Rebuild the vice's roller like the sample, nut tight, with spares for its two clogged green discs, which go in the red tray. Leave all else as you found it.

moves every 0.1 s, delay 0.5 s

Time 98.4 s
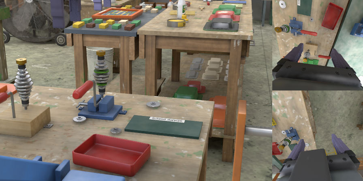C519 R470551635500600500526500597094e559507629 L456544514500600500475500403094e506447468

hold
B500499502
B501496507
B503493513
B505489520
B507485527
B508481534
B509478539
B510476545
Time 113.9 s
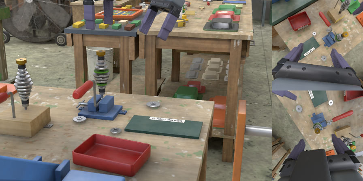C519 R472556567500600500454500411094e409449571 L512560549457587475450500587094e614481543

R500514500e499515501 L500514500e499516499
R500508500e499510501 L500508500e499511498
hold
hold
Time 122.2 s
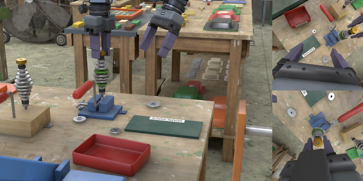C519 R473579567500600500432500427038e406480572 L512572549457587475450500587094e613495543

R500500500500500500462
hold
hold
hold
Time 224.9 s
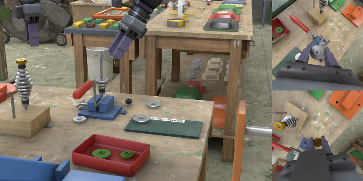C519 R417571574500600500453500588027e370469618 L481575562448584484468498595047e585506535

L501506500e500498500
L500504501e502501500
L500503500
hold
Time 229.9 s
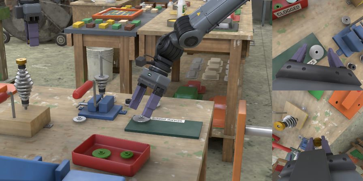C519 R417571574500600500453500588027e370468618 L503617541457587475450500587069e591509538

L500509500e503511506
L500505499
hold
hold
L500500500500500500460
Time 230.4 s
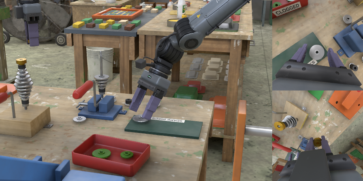C519 R417571574500600500453500588027e370468618 L502620541457587475450500587069e591511539

L500500500500500500460
L500500500500500500460
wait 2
L500500500500500500460
L500500500500500500490
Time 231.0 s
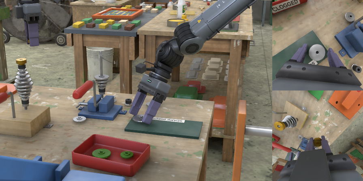C519 R417571574500600500453500588027e370469618 L503622541457587475450500587069e592514541

L500500500500500500490
L500500500500500500490
hold
hold
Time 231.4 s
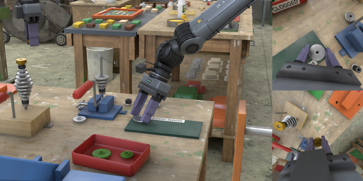C519 R417571574500600500453500588027e370469618 L503622541457587475450500587053e592514541

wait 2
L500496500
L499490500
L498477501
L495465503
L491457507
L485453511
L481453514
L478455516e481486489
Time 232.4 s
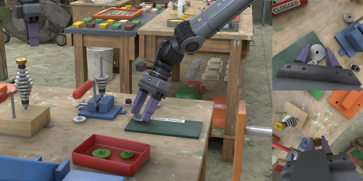C519 R417571574500600500453500588027e370469618 L503620541457587475450500587053e593513540

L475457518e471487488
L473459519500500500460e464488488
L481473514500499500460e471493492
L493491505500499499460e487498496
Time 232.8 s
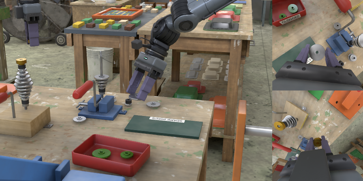C519 R417571574500600500453500588027e370469618 L499602544457587475450500587054e595506538

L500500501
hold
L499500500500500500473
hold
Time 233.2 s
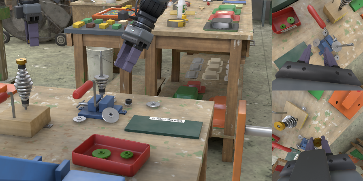C519 R417571574500600500453500588027e370468618 L488583552456586475450500587043e583500533

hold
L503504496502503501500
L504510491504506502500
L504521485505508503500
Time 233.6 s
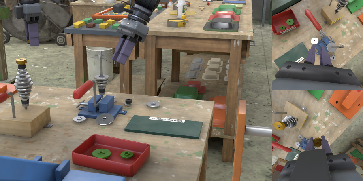C519 R417571574500600500453500588027e370469618 L486580553457587474449501586013e580499532

L499532481506510503532
L492540481507510503500
L486543483507510504500
L481543487507511504500
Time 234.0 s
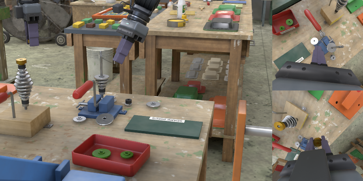C519 R417571574500600500453500588027e370469618 L486581553456587476451499587000e582499532

L480540490506511504500
L481534494506510504500
L484528497506509503500
L489519499505508502500
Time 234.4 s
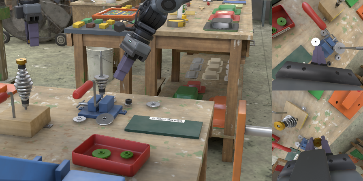C519 R418571574500600500453500588027e370469618 L486594545451587490463490592000e588503535

L493511500505507502500
hold
L499501500
L500500500500500500500
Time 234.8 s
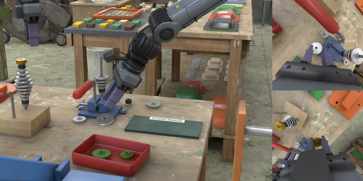C519 R417571574500600500453500588027e370468618 L477611541446584507480478596032e578511537

hold
hold
L500503501500500500494
L499506502
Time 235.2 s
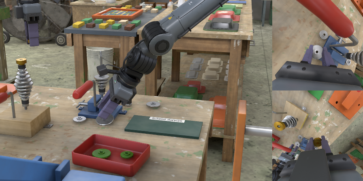C519 R417571574500600500453500588027e370469618 L474617541445581518490471595032e572514538

L498508503
L498508504
L499507503
L500506502
hold
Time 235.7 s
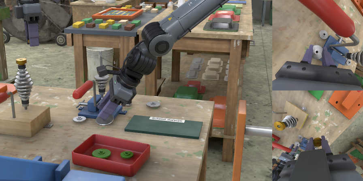C519 R417571574500600500453500588027e370469618 L474618541445581519490471595032e571515538

L501502501
L501502501500500500487
hold
hold
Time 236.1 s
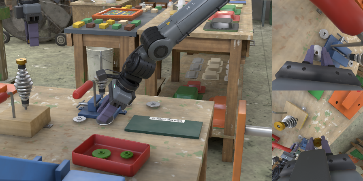C519 R417571574500600500453500588027e370469618 L473621542444581519490471595026e570517539

hold
hold
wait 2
L501502502500500500496
hold
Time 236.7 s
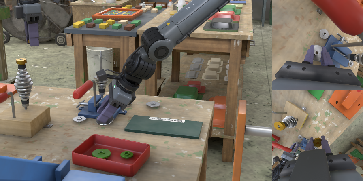C519 R417571574500600500453500588027e370469618 L473621542444581519490471595021e570517539

hold
L501499500
L501496498499500499500
L501495493496500500500
L501497488493500502500
L504499486491500503500
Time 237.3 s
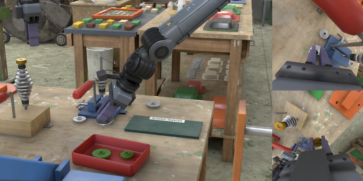C519 R417571574500600500453500588027e370469618 L473621542444581518490471595016e570517540

L506500486490500502500
L507500486489500502500
L506501487489500503500
L507502490490500503500e508499500
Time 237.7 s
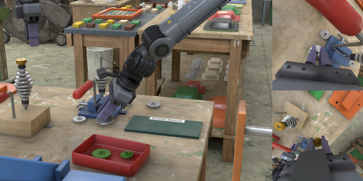C519 R417571574500600500453500588027e370469618 L474620540444581515490475596016e571516539

L507503492492500502500
L504504494495500501500
L501506499498500500540
L499504501500500500540
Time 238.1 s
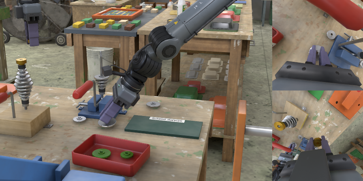C519 R417571574500600500453500588027e370469618 L476620534441581503491490599016e575516539

L500502500500500500540
L501501499500500500540
L500501499500500500540
L500501500500500500537
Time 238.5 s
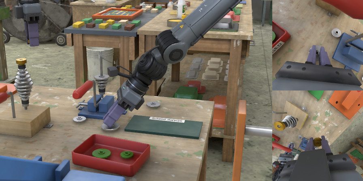C519 R417571574500600500453500588027e370469618 L478622531439579494491500600016e578516539

hold
hold
hold
hold
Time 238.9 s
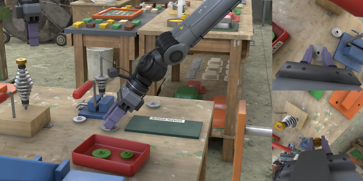C519 R417571574500600500453500588027e370468618 L478622531439579495491500600040e577516539

hold
hold
L500499500500500499500
L499498500501500492500
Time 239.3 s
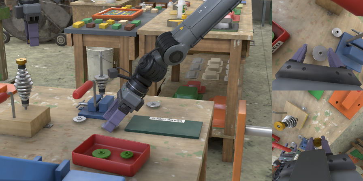C519 R417571574500600500453500588027e370469618 L478622531439579495491500600070e577517539

L499497500501500486500
L498497499501500490500
L500499500
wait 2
L500499501500497500500
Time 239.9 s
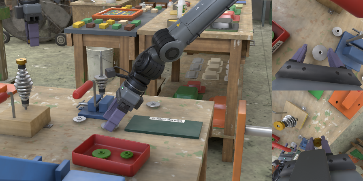C519 R418571574500600500453500588027e370469618 L478622531445583495491500600070e575515539

L500499504500494500500
L501501506500492500500
L500503506500490500500
L500506504500490500500
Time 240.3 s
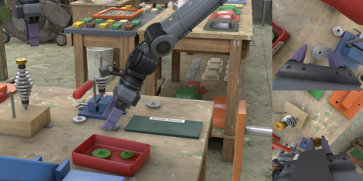C519 R418571574500600500453500588027e370469618 L478621531450587496491500600070e571513537

L500507502500491500500
L500506500500491500500
L500503499500493500500
L500502500500496500500
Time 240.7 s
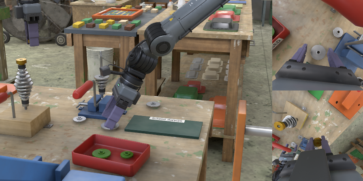C519 R417571574500600500453500588027e370469618 L479622532451587491481500598070e573514538

hold
L500500500
L500499499500500500460
L500499499500500500460
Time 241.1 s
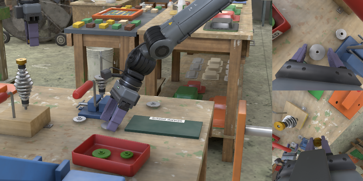C519 R417571574500600500453500588027e370469618 L478624533453587484468500595070e573518540

L500500500500500500460
hold
hold
L500500500500500500460
L500500500500500500490
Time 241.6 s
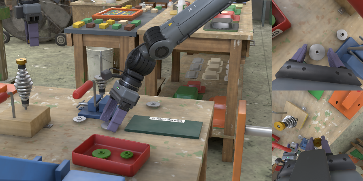C519 R417571574500600500453500588027e370469618 L479624533453587483466500594070e573519540

L500500500500500500490
L500500500500500500490
hold
hold
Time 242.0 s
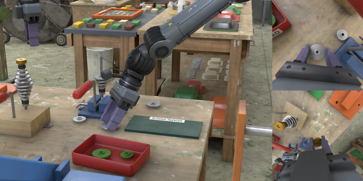C519 R417571574500600500453500588027e370469618 L479624533453587483466500594054e573519540

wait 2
L500496500
L501490501
L504479504500499500500
L507468508500498500500
L505458512500497500500
L501451515500497500500
L497449517500497500500
L494450518500497500500
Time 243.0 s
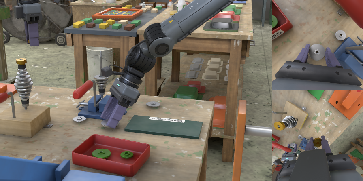C519 R417571574500600500453500588027e370469618 L479621533453587483465500594054e574518540

L492451520500496499500
L491451522500496499500e482483491
L489454525500496500500e473481491
L487458529500496500500e465485493
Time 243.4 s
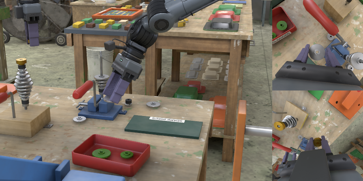C519 R417571574500600500453500588027e370469618 L481602539454586481461500592054e581510537

L486470532500496500500e459492497
L486484533500497499500
L489499527501497499500
L493508519
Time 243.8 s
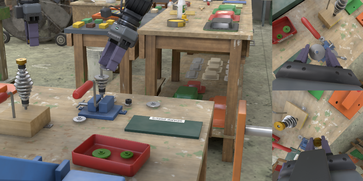C519 R417571574500600500453500588027e370468618 L477580548455586478456500590054e578503533

L498510510500499500500
L500507503
L500505500
L500505499
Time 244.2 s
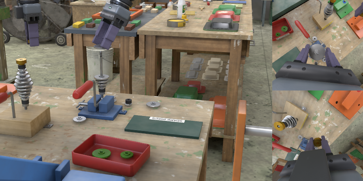C519 R417571574500600500453500588027e370469618 L472569562456586476452500588054e562499532

hold
hold
hold
L500503501
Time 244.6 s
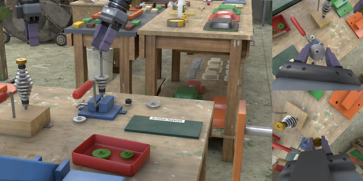C519 R417571574500600500453500588027e370469618 L471573566457587475450500587054e556502533

L500507501
L500508500
L500507500
L500506500
L500504500
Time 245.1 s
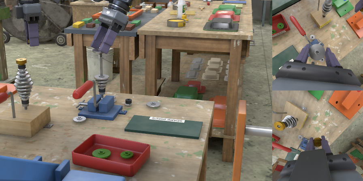C519 R417571574500600500453500588027e370469618 L471574565457587475450500587054e557503534

L500502500
hold
hold
L500505500
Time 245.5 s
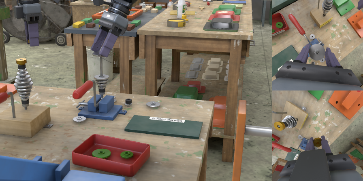C519 R417571574500600500453500588027e370469618 L471577566457587475450500587054e558505534

L500511500
L500520500
L500526500
L500525500
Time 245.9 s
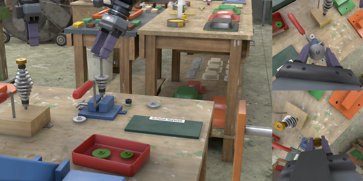C519 R417571574500600500453500588027e370469618 L471578566457587475450500587054e558505534

L500520500
L500513500
L500508500500500500514
L500504500
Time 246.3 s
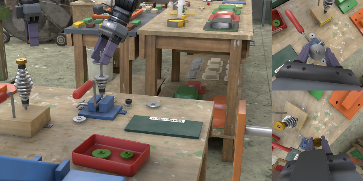C519 R417571574500600500453500588027e370469618 L471585566457587475450500587054e559508535

hold
hold
hold
hold
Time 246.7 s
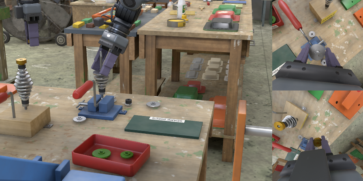C519 R417571574500600500453500588027e370469618 L471593566457587475450500587054e561511537

hold
hold
L506499502
L513499506
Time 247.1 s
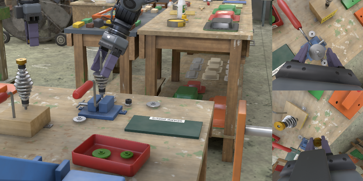C519 R417571574500600500453500588027e370469618 L471593566457587475450500587068e561511537

L524503510
L533508512500500500495
L539515512e526495497
L540522512e523492497
L539526511e519493498
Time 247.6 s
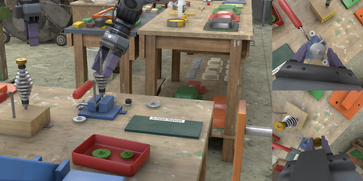C519 R417571574500600500453500588027e370469618 L472593566457587475450500587068e561511537

L539528509e523502503
L537529508e530512509
L535529508e533518515
L528525506e530519517
